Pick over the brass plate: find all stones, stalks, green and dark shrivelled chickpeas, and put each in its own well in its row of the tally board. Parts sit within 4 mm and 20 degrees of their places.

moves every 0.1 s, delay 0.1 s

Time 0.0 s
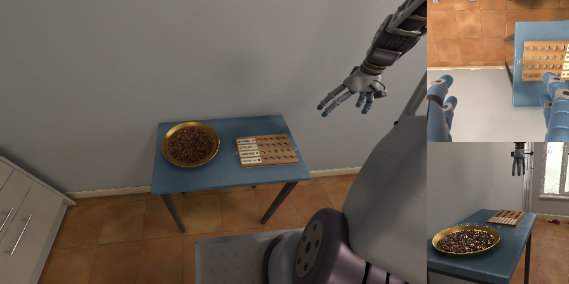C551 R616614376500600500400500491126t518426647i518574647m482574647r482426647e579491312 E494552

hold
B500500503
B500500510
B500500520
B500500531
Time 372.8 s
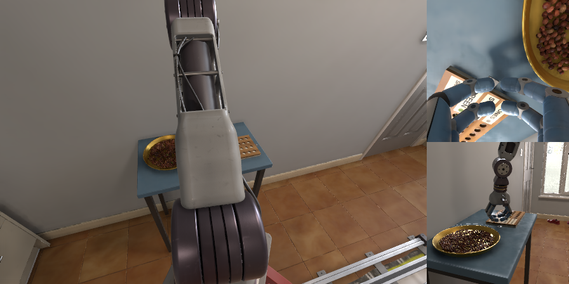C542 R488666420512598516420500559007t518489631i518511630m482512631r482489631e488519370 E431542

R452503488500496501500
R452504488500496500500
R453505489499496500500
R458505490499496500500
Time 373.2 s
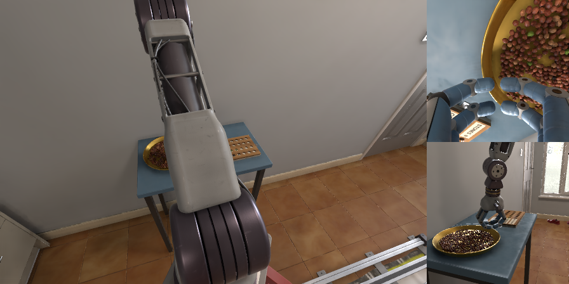C542 R467667415511598517416500554007t518489631i518511630m482512631r482489631e474520367 E431542

R465506491500497501500
R474507494500498501500
R483507496500499500500
R492504498
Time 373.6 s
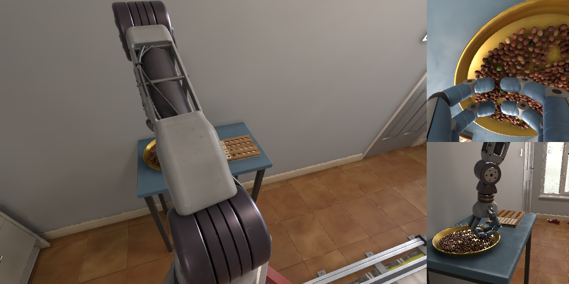C542 R454670412510598517414500551007t518489631i518511630m482512631r482489631e464522365 E431542

hold
hold
hold
R501505499
R501510498500499501500
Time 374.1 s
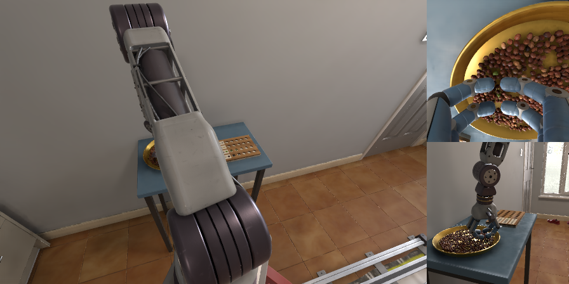C542 R452671412510598517414500551007t518489631i518511630m482512631r482489631e462523364 E431542

R501511499
R501509499
R500507500
R500505500
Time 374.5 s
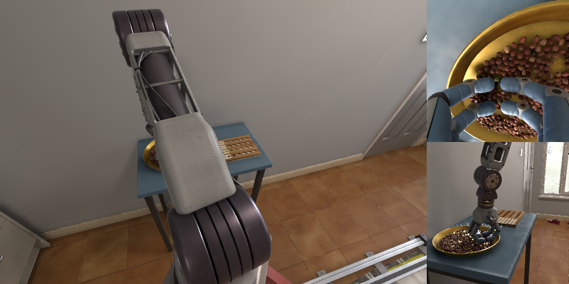C542 R452675411509598517414499550007t518489631i518511630m482512631r482489631e462526366 E431542

R500504500
R500504500
Ri500501501
hold
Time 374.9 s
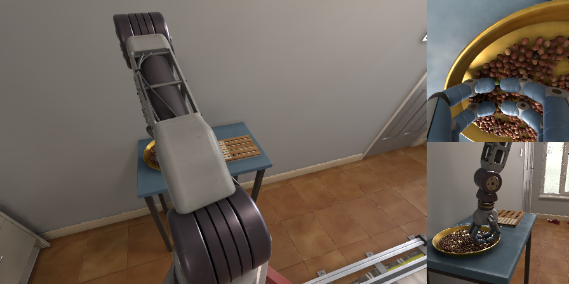C542 R452676411509598517413499550006t518489630i518511630m482512631r482489631e461527367 E431542

Ri500501502
Rt500498502
hold
Ri500502502
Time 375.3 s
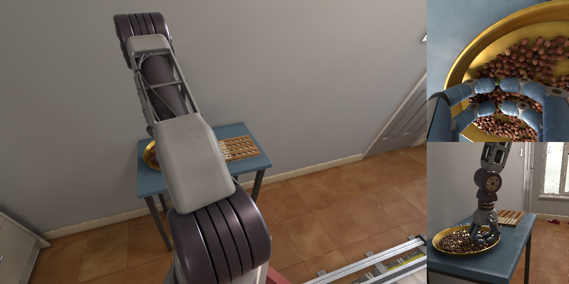C542 R452676411509598517413499550005t518489630i518511630m482512631r482489631e462527367 E431542

Rt500498502
Ri500501502m500499500r500501500
Rt500503501i500497501m500495500r500504500
Rt500504501i500496501r500505500
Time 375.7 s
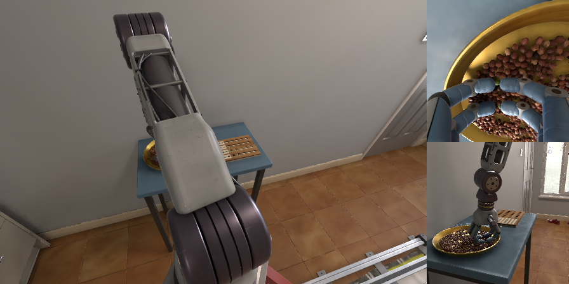C542 R452676411509598517414499550005t518489630i518511630m482512631r482489631e462527367 E431542

Rt500499501i500500501m500495500r500505500
Rm500494500r500505500
Rr500505499
Rm500494499r500506499
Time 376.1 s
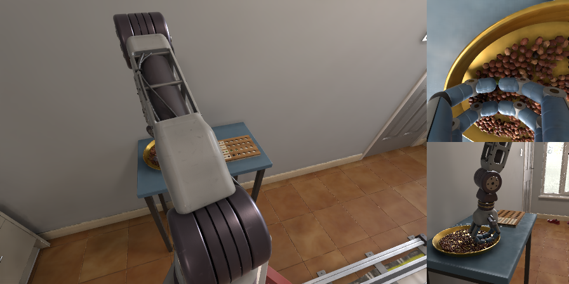C542 R452676411509598517414499550003t518490630i518509630m482507631r482493631e462527367 E431542

Rr500507499
Rt500501500i500498499m500495496r500504497
Rt500503499i500495498m500492494r500507495
hold
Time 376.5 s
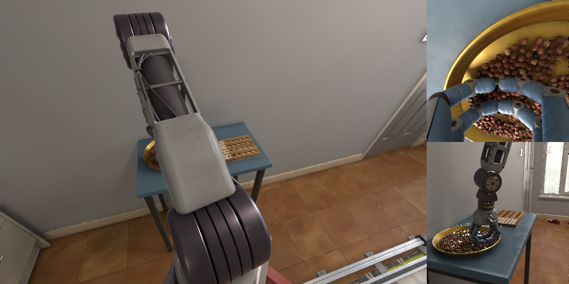C542 R452676411509598517414499550004t518490630i518509630m482506633r482494633e462527367 E431542

hold
R500499500
R500495500
R500492500
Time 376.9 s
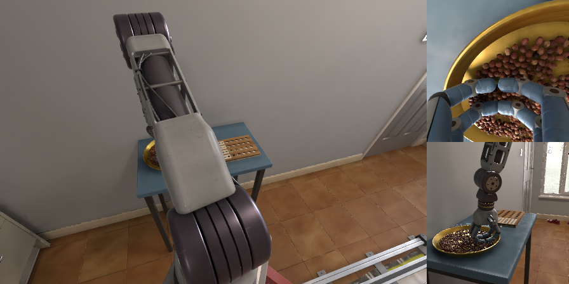C542 R452676411509598517413499550002t518490629i518508629m482505632r482494631e462527367 E431542

R500489500
R500488500
R500488500
hold
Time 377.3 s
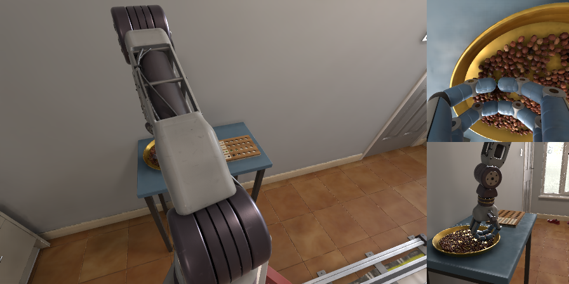C542 R452672411509598517414499550002t518490630i518508630m482505632r482494631e462524365 E431542

R500497500
R500500500
hold
R501500501
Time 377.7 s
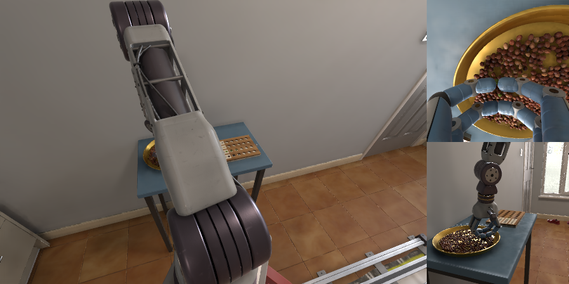C542 R452670411509598517414499550002t518490630i518508630m482505632r482494631e463522364 E431542

R507498502
R515496504
R525494507
R534494509
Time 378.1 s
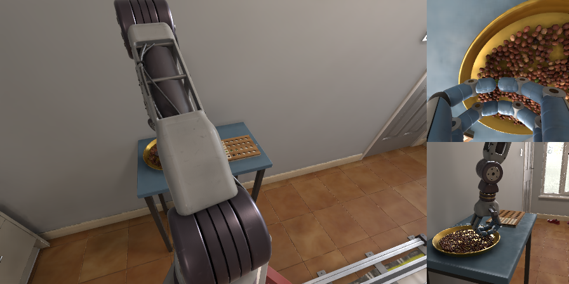C542 R457668413509598517413499550002t518490630i518508630m482505632r482494631e465521365 E431542

R541495510
R545496512
R547497513
R547498512
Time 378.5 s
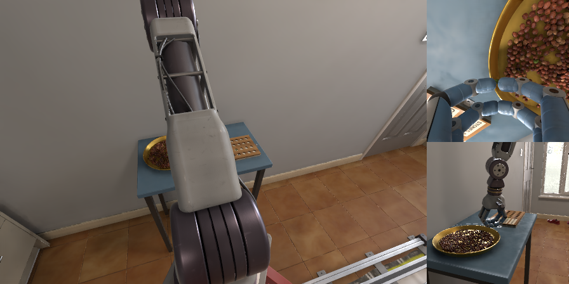C542 R473666417509598517413499550002t518490630i518508630m482505632r482494631e477519367 E431542

R547499512499500499500
R547499512
R547500513
R547501513
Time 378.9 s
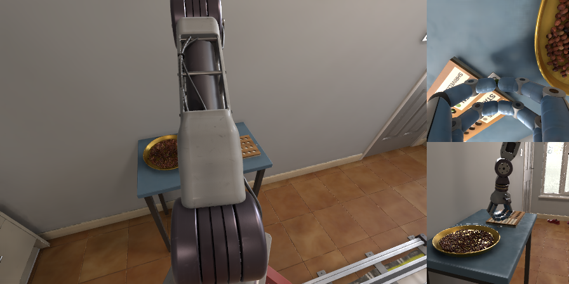C542 R496666422509598516413500550002t518490630i518508630m482505632r482494631e491519370 E431542

R547502512
R547502512
R547503513
R546504513
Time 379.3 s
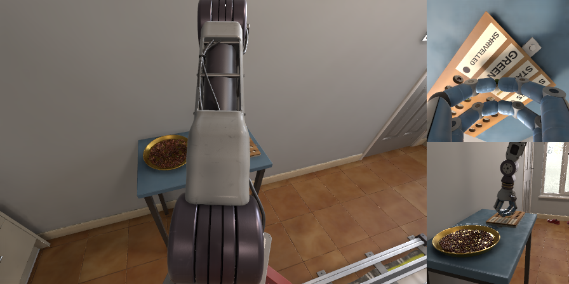C542 R514667427509598516413500550002t518490630i518508630m482505632r482494631e505521372 E431542

R545506512500501500500t500503498i500495497m500492495r500508495
R542507511
R535509509
R526509506
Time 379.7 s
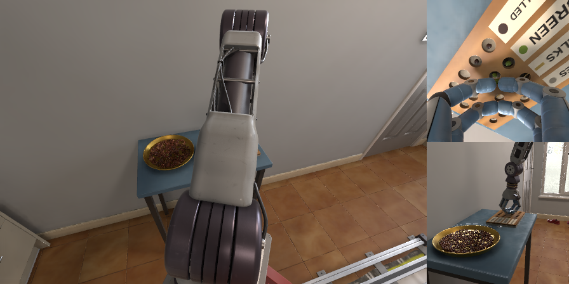C542 R534669432509598516414500551002t518490630i518508630m482505632r482494631e518527374 E431542

R515508504
R507506502
R502504501
hold
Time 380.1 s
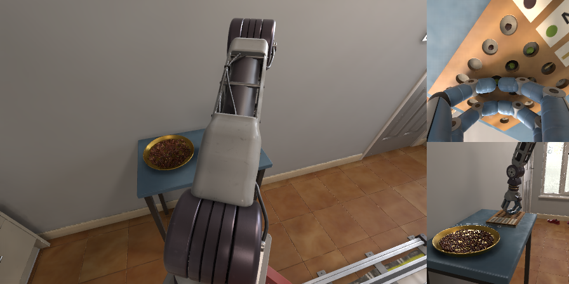C542 R541673434509598516414500551002t518491630i518508630m482505632r482494631e523531375 E431542

R500500500
hold
Rt500502499i500496498m500494497r500506497
Rt500501500i500499499m500498499r500502499
Rt500499500i500501500m500501500r500499500
hold
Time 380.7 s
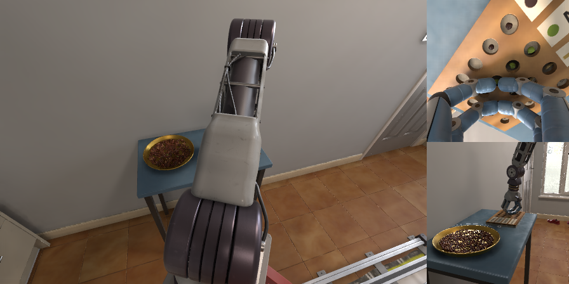C542 R541673434509598516414500551002t518490630i518508630m482506632r482494632e523531375 E431542

Rt500499500i500501500
Rt500498500i500502500m500501500r500499500
Rt500498500i500503500m500502500r500498500
hold
Ri500501500
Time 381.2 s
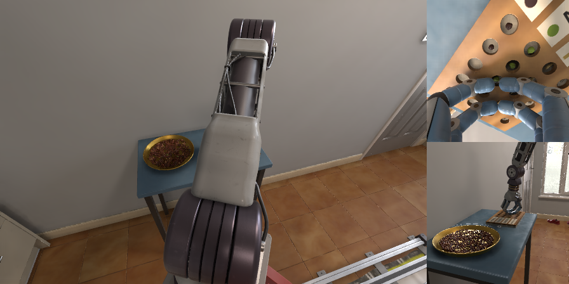C542 R541673434509598516414500551007t518488630i518511630m482508632r482492632e523531375 E431542

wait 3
R494497500500498500500t500501500
R487493499500495500500
R477491498500491500500m500502499r500497499
R468491498500488500500t500500501m500503499
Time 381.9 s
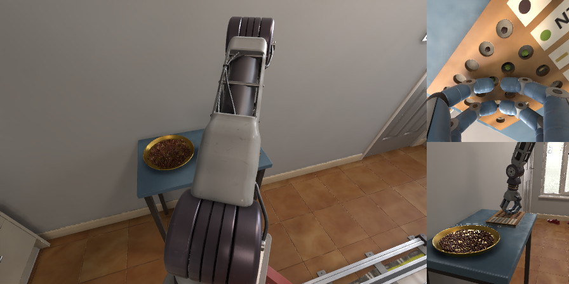C542 R539672434509598517412500548007t518488630i518511630m482509632r482491632e522530374 E431542

R458491497500487500500i500500501r500498499
R452493496500486500500
R449494496500486500500
R448496495500487500500
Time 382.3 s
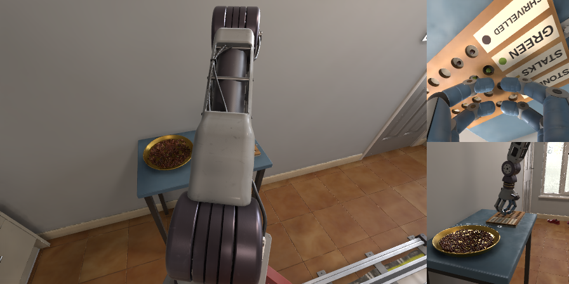C542 R521668433506598518405500530007t518488631i518512631m482511631r482488631e512525373 E431542

R448497495500487500500
R448498496500486500500
R448499495500487501500
R448499495500487501500
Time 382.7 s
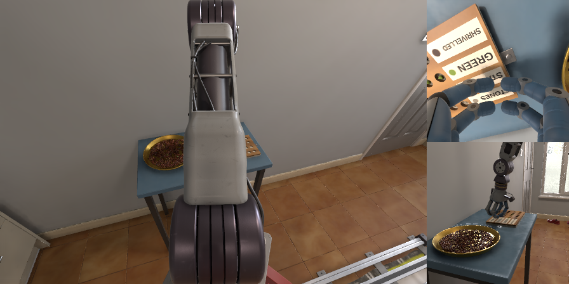C542 R498666431503598519400501509007t518488631i518512631m482512631r482488631e498522373 E431542

R448500495500486500500
R447501495500486500500
R448502494500487500500
R448502494500487500500
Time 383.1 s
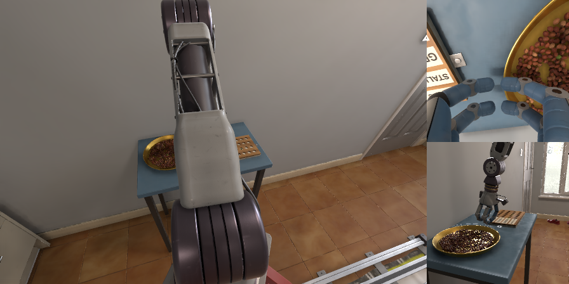C542 R475666429499598519401501489007t518488631i518512631m482512631r482488631e484522371 E431542

R448503495499486501500
R449504495500487501500
R455505495500489500500
R462505496500491500500
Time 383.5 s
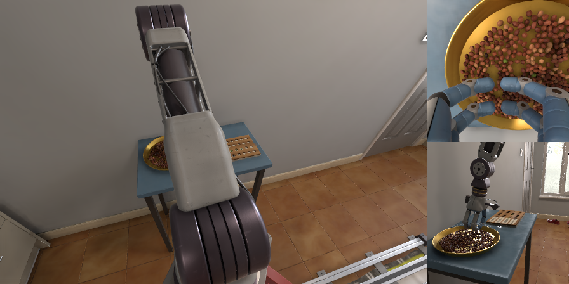C542 R453668427495598518405501469007t518488631i518512631m482512631r482488631e471525369 E431542

R473506497500495501500
R481506498500497501500
R491504499
hold
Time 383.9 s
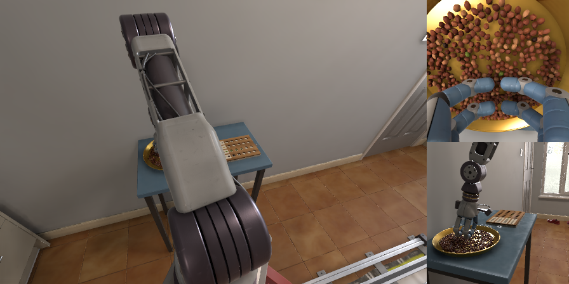C542 R440670426493598518408500461007t518488631i518512631m482512631r482488631e464528368 E431542

hold
hold
R500505500
R500510500
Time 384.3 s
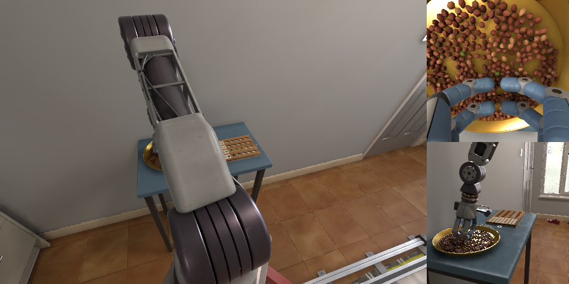C542 R439671425493598518408500460007t518488631i518512631m482512631r482488631e463528368 E431542

R500511500
R500509500
R500508500
R500506500
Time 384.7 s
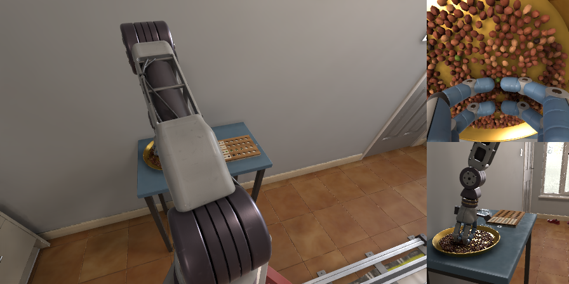C542 R439675425493598518408500460007t518488631i518512631m482512631r482488631e463532369 E431542

R500504500
R500504500
hold
Ri500501501
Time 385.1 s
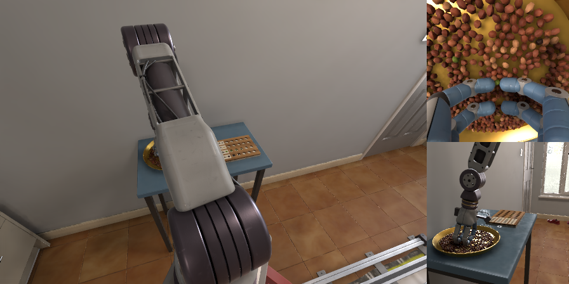C542 R439676426493598518408500460006t518489630i518511630m482512631r482488631e462533370 E431542

hold
hold
Rt500499502i500502502
hold
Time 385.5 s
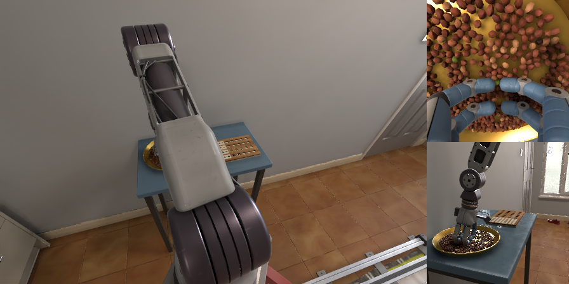C542 R439676426493598517408500460006t518489630i518511630m482512631r482488631e462533370 E431542

hold
Rt500500501i500500501m500498499r500502500
Rt500504501i500496501m500494500r500505500
hold
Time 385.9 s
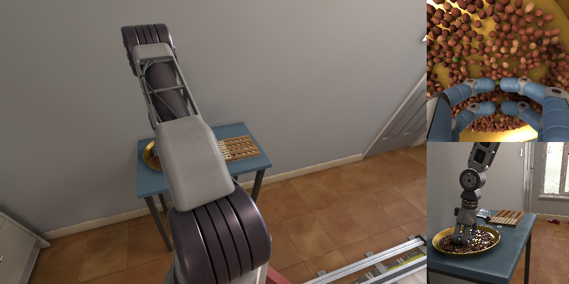C542 R439676426493598517408500460006t518489630i518511630m482512631r482489631e462533370 E431542

Rt500499501i500501501m500495500r500505500
Rm500494499r500505500
Rm500494499r500506500
Rm500494499r500506499
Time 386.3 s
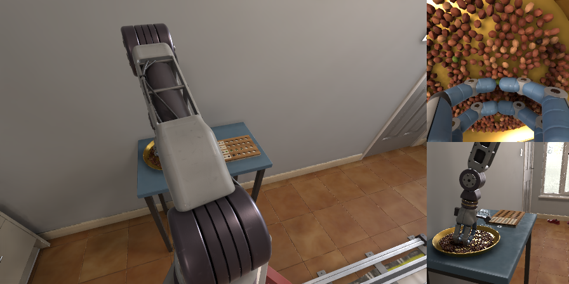C542 R439676426493598517408500460004t518490630i518510630m482506632r482493632e462533370 E431542

Rt500501500i500499500m500497498r500503498
Rt500503499i500495498m500493495r500506495
Rr500507495
Rt500503499i500495498
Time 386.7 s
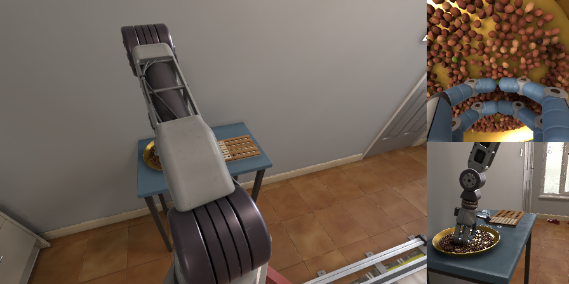C542 R439676426493598517408500460002t518491629i518509629m482506632r482494632e462533370 E431542

Rr500507496
hold
hold
R500499499
